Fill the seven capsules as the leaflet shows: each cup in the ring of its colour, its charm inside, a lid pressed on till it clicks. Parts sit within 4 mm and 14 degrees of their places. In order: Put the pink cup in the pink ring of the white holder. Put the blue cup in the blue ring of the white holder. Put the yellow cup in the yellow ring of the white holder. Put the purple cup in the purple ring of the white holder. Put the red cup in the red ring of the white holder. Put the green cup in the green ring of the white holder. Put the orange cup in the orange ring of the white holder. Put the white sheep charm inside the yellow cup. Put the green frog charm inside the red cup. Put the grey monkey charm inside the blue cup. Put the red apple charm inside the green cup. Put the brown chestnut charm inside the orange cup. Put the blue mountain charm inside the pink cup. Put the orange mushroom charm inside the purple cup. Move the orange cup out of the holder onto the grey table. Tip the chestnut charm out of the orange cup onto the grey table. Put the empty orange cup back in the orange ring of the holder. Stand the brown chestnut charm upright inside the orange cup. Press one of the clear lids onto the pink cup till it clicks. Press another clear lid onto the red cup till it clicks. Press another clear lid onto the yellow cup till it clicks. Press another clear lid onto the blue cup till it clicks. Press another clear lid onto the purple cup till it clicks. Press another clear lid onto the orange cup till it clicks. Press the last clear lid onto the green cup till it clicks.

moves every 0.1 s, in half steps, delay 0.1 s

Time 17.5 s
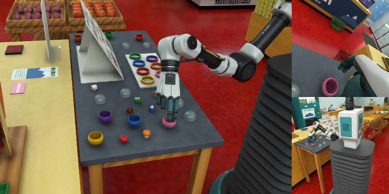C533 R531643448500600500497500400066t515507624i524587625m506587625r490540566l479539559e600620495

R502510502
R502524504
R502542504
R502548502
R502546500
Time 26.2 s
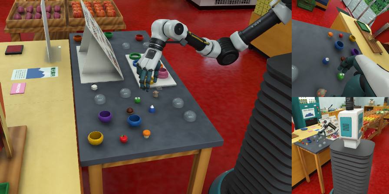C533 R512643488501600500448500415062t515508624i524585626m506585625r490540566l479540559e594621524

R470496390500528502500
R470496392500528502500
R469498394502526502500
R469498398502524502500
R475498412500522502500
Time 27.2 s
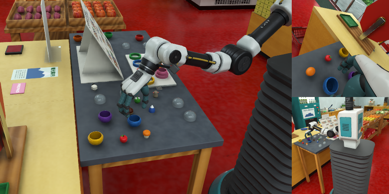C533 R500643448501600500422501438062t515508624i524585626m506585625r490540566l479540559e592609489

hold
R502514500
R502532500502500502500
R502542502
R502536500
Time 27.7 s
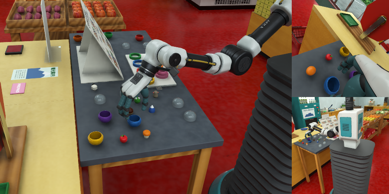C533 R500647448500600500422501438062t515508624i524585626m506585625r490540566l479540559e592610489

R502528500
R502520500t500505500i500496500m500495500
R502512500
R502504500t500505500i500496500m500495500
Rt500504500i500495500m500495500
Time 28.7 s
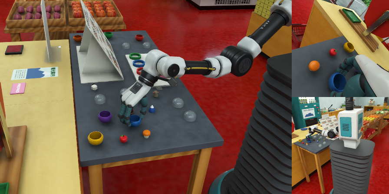C533 R500654449500600500422500438045t515515625i524575626m506575626r490540566l479540559e593611489

R502492500500502502500t500507499i500498499m500497499
R502472500500506502500t501514498i499496499m500494499r500500497l500500498
R504452508500510500500t501516497i499493498m500493498
R505444538500516500500i499493499m500493498r500500497l501500497
R505454576500522500500t501515498i499492499m500491498r500500497
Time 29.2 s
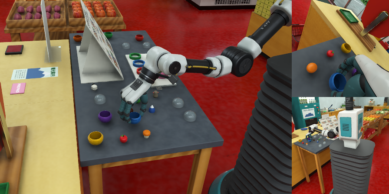C533 R500648450499600500419500442042t515517624i524574625m506575625r490540563l479540557e594612490

R505470600500522500500t501514498l501501498
R502478610500522500500r500500497l500500498
R504486612500522498500
R504490612500524498500m500493498r500501497l500500498
R504494610500524500500
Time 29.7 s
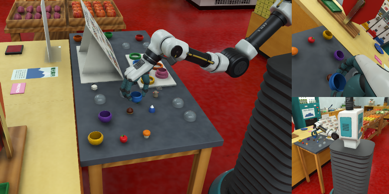C533 R500642473499600500410500457041t515517624i524573625m506574625r490540560l479540554e595619503

R504496612500524500500r500501497l500501498
R504496610500522500500
R504496610500522500500
R504496610500522500500r500501499l500501499
R504496612500522500500
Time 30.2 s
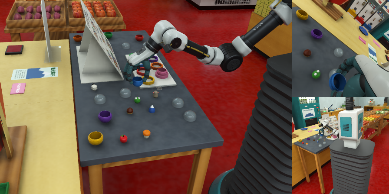C533 R501642505499600500402499479041t515517624i524573625m507574625r490541557l478541552e597623530

R504496612500522500500
R504496612500522500500
R504496612502522500500
R504496612502524500500
R504496612500524500500
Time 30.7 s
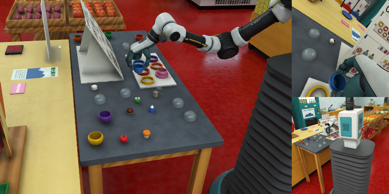C533 R501642534500600500400500498041t515517624i524573625m507574625r490542556l478542551e601618555

R504496610500522500500
R505496606500520500500
R505496596500520500500
R503496576500516500500
R503496552500512500500
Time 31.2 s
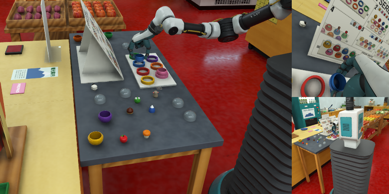C533 R502642561500600500401500517041t515517624i524573625m507574625r490542556l478542551e605606573

R504496526
R502496508
hold
hold
hold
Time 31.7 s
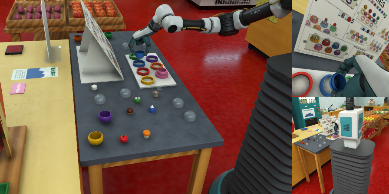C533 R502642566500600500402500520041t515517624i524573625m506574625r490542556l478542551e605605575

R502512498
R500526498
R500532498
R500526498
R502522498t500514498i500494499r499501500
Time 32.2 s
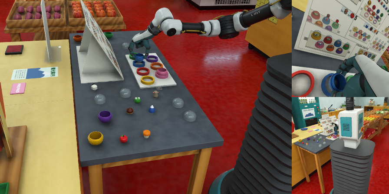C533 R501647566500600500402500520041t515517624i524573625m506574625r490542556l478542551e605607573

R502516498
R502510498
Rt500511498i499495499m500494498
R502498500t500504500i500498500m500498500
R502498500t500499500i500501500m500501500
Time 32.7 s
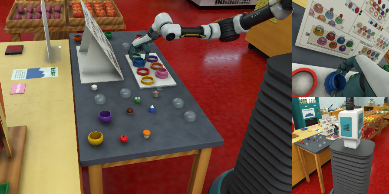C533 R501651566500600500402500520041t515517624i524573625m507574625r489543556l478542551e606610571

Rt500497500i500503500m500503500
Rt500496500i500505500m500505500
Rt500494500i500509500m500508500r501498503l501498502
Rt500496500m500507500r500499503l501497503
Rt500499500i499504500r500498506l500498505
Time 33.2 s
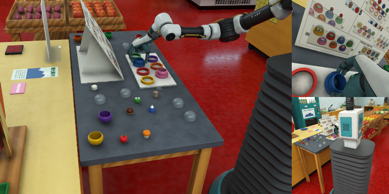C533 R501652566500600500402500520055t515511624i524580626m507581625r490541558l478540552e606610571

Rm500501500r500500504l500499504
R502482498m500499500r500500503
R502458498r500500502l501500502
R508440480502502502500t500497500i500503500m500502500r500500502l501500502
R519440448r500500502
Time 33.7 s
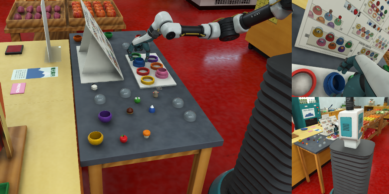C533 R501647566500600500402500521057t515511624i523583626m507583625r490541563l479539558e605607573

R527452418500504500500r500500502l500500502
R529470404
R527486412500504498500r500499501
R523494432
R515496458
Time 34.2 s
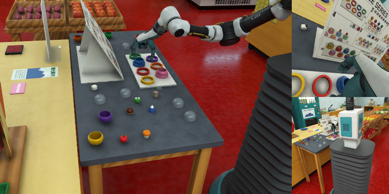C533 R507639546500600500403499524062t515508624i523585626m507585625r490540566l478539560e605616563

R506498482
hold
hold
hold
B500500501
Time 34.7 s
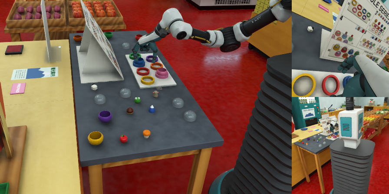C533 R508639542500600500403500524062t515508624i523585626m507585625r490540566l478539560e605617560

B502499507
B505497519
B508494533
R498500498500500500500 B512492545
B515491557
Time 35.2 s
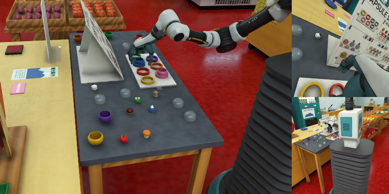C533 R500639528500600500401500515062t515508624i523585626m507585625r490540566l478539560e595617555

B517490565
B519489573
B520488577
B521488578
B520488576
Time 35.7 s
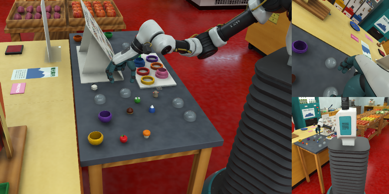C533 R483639482500600500401500489062t515508624i523585626m507585625r490540566l478539560e567617532

B519489571
B517490564
B515491556
B511493544
B508495530
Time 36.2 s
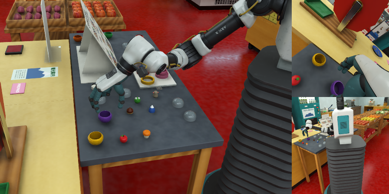C533 R478639440500600500406500467062t515508624i523585626m507585625r490540566l478539560e549617508

B504497516
hold
hold
hold
hold
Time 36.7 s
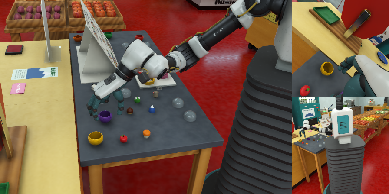C533 R478639435500600500407500464062t515508624i523585626m507585625r490540566l478539560e547617505

hold
R490502486500502500500
R480506472
R471510456500504500500
R467512450500506500500
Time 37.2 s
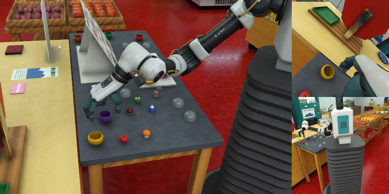C533 R474641430500600500406500466062t515508624i523585626m507585625r490540566l478539560e548619495

R471510456
R480506470
R490500488500502502500
R498496498
hold
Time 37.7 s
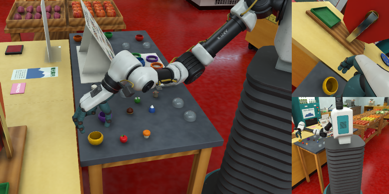C533 R469643423500600500405500469062t515508624i523585626m507585625r490540566l478539560e549618484

hold
hold
R502514500
R502530500
R504540502
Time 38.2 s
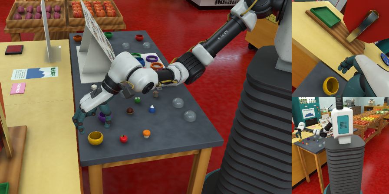C533 R469646423500600500405500468062t515508624i523585626m507585625r490540566l478539560e550619484

R504536502
R504528502
R502520500t500505500i500496500m500495500
R502510500
Rt500505500i500496500m500495500
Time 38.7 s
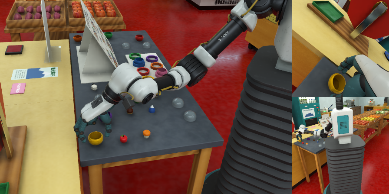C533 R469654423500600500405500469055t515512624i523582626m507582625r490540566l478539560e552620484

R504498502t500504500i500495500m500495500
Rt500504500i500495500m500495500
Rt500504500i500495500m500495500
R502496500t500504500i500495500m500495500
Rt500499500i500494500m499500500
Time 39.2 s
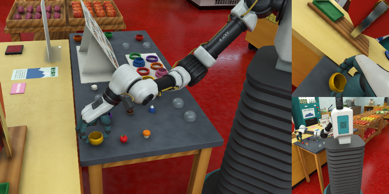C533 R469654423500600500405500469046t515515625i523576626m507576626r490540566l478539560e552620484

R502484500i500494500m500501500
R504462500500502500500t500506499i500498499m500497499l500500499
R520446508500504500500t501514498i500498499m500494498r500500498l501501498
R550446523500506500500t502518497i499495498m500492498r500500497l501501497
R577458537500508500500t501515498r500500497
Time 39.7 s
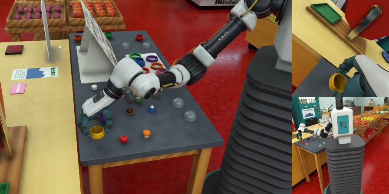C533 R473646425500600500404500471043t515517624i524574625m506575625r490540564l479539558e551621488

R593472543500508500500t501515498i499492499m500492498r500500497l501500497
R597484545500506500500r500500497
R599490545500506498500r500500497l500500498
R597494545500508498500r500500497l500500498
R593496541500508498500
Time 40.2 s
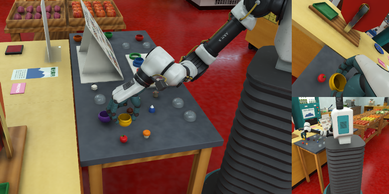C533 R497642436499600499403499477041t515517624i524573625m507574625r490540560l479540554e559626506

R580498535500506498500r500501497l500501498
R560498525502504498500
R536498515
R518498506t500514498r500501499l500501499
hold
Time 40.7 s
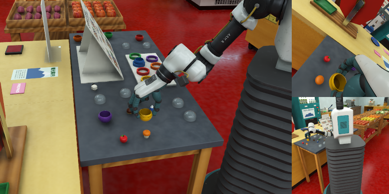C533 R509642443500600500402500480041t515517624i524573625m507574625r490541557l478541552e565629513

hold
Rr499501499l500501499
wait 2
R502498498
R502498496
hold
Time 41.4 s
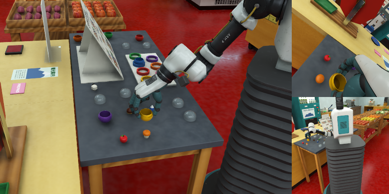C533 R510642443500600500402500480041t515517624i524573625m507574625r490542556l478542551e565629513

hold
hold
B498499496
B493497485
B486493468
B480490452
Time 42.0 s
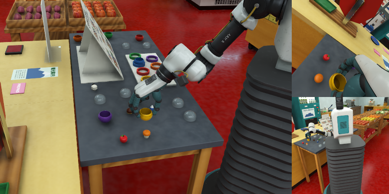C533 R509642447500600501401500483041t515517624i524573625m507574625r490542556l478542551e567629519

B474487441
B470486433
B469485431
B471486433
R502496494 B474488439
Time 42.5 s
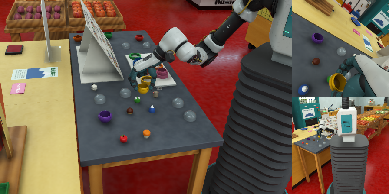C533 R507642492500600500400500503041t515517624i524573625m507574625r490542556l478542551e577629547

B479490450
B485493465
B492496482
hold
hold
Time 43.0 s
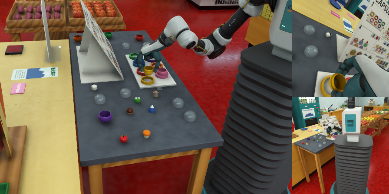C533 R512642525500600500402500519041t515517624i524573625m507574625r490542556l478542551e590630567

hold
hold
hold
hold
hold
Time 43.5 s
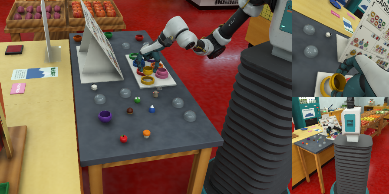C533 R512642524500600500402500519041t515517624i524573625m507574625r490542556l478542551e590629567

hold
R502512498
R504528500
R504534502
R502528502500502500500
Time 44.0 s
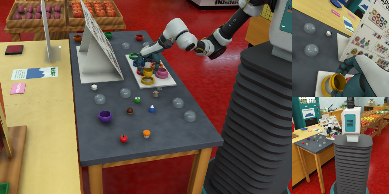C533 R512646524500600500402500519041t515517624i524573625m507574625r490542556l478542551e592630567

R502522500
R502518498
R502512498
Rt501511499i500495499m500494499r500501500
R502500500t500504500i500498500m500498500
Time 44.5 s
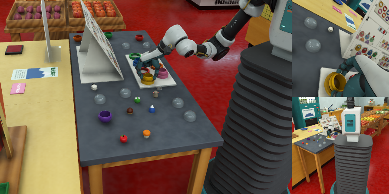C533 R512651524500600500402500520041t515517624i524573625m507574625r490542556l478542551e595632567

Rt500499500i500501500m500501500r500499500
R502500498t500497500i500503500m500503500r500499500
Rt500496500i500505500m500505500
R500498498t500494500i500509500m500507500r500499504l500498503
Rt500497500i500507500m500508500l501497505
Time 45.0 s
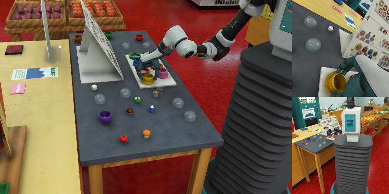C533 R512652524500600500402500520050t515513625i524577626m507578625r490542556l478542551e595632567

Ri500503500m500507500r500499507l501498506
Rt500501500m500501500
Rm500498500r500499503l500500504
R502496500r500500502l500500502
Rr500500502
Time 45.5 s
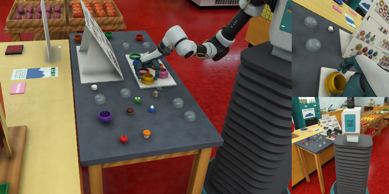C533 R512652525500600500402500520056t515511625i524582626m507583625r490540564l478539558e595631567

Rl501500501
hold
Rr500500501
hold
R502484498500496500500
R502462498500492500500
R492450480500484500500t500497500i500503500m500503500
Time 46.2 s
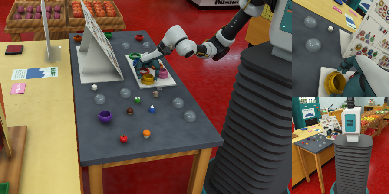C533 R512650525500600500402500518056t515511625i524582626m507583625r490540566l479539560e593630569

R473456448500478500500
R457472417500476500500
R451486403500474502500
R449494399500474502500
R449496401500476502500
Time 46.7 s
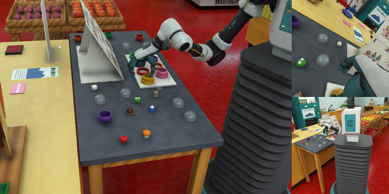C533 R503643508500600500400500499061t515509625i524585626m507585625r490540566l479539560e585633545

R447496401500476500500
R449496403500476500500
R449496401500476502500
R449496401498476502500
R451496403498476502500
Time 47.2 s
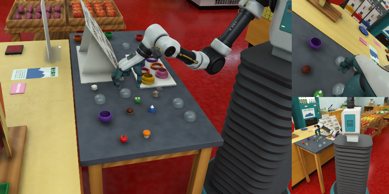C533 R489643483501600500403501477062t515509625i524585626m507585625r490540566l479539560e577626519

R449496403498476502500
R451496405500476502500
R453496411500478502500
R461496425498480502500
R473496446498486502500
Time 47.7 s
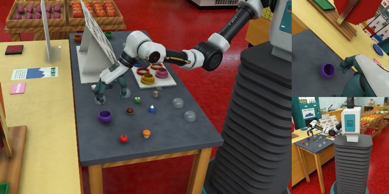C533 R476642459501600501410501457062t515509625i524585626m507585625r490540566l479539560e567610503

R484496468498492502500
R494498486
hold
hold
hold
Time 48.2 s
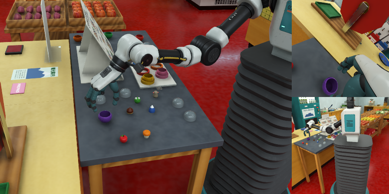C533 R473643453500600500412500452062t515509625i524585626m507585625r490540566l479539560e565606500

hold
hold
R504496502
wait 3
R502512500
R502530500
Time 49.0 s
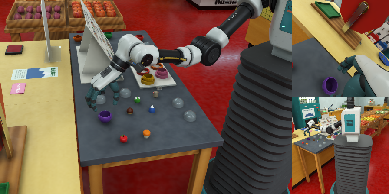C533 R473643453500600500412500452062t515509625i524585626m507585625r490540566l479539560e565607500

R504540502
R504538502
R502530500
R502522500t500505500i500495500m500495500
R502512498
